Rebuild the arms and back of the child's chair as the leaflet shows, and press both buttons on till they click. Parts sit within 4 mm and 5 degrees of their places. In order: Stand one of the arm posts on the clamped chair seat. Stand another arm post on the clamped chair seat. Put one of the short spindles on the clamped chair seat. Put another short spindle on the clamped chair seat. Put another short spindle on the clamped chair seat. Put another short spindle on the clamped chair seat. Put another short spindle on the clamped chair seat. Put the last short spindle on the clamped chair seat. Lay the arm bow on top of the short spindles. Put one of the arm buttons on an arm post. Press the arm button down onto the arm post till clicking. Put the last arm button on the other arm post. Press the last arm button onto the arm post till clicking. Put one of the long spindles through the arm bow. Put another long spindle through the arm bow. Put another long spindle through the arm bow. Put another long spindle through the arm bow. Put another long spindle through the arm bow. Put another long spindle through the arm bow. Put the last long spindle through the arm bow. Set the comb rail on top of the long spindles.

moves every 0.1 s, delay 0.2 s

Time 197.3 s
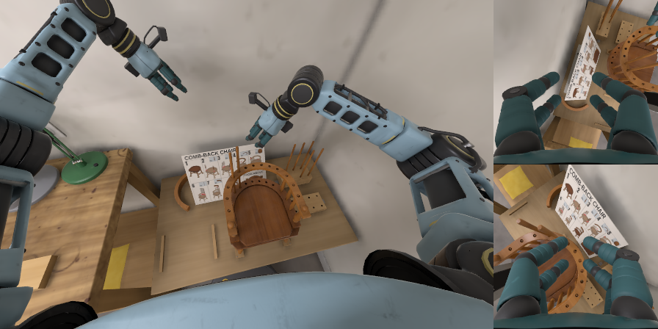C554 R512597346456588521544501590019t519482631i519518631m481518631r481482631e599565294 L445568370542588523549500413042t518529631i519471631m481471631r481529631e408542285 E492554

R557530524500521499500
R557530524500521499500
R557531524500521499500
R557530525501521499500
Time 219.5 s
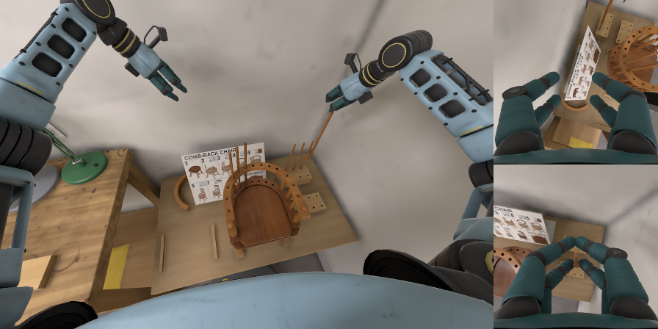C554 R571579372480588544591500542000t519493631i519506631m481512632r481491632e613554282 L445568371542588523549500413042t518529631i519471631m481471631r481529631e408542285 E492554

R437465475500488500500
R436467475500488501500e477492525
R437468474500488501500e474489526
R437468474499488501500t500501499e471487527
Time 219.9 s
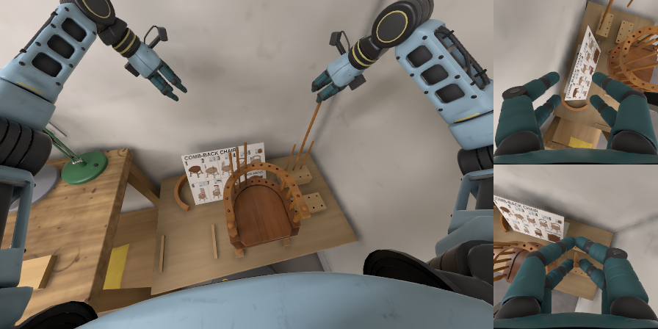C554 R551567364475588541585499553000t519493631i519506631m481512632r481491632e607552289 L445568371542588523549500413042t518529631i519471631m481471631r481529631e408542285 E492554

R437468473499488500500
R437468474500488500500
R438469475500488500500t500502499
R441472476500488501500
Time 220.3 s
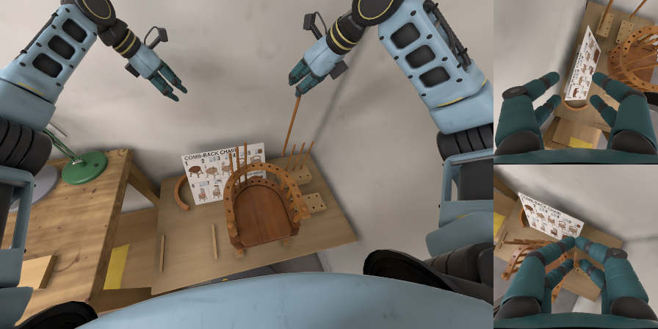C554 R531556356470588537577500564000t519493631i519506631m481512632r481491632e597548297 L445568371542588523549500413042t518529631i519471631m481471631r481529631e409542285 E492554

R446482477500489501500
R453495479500491501500
R466509484500494500500
R479520490500496500500
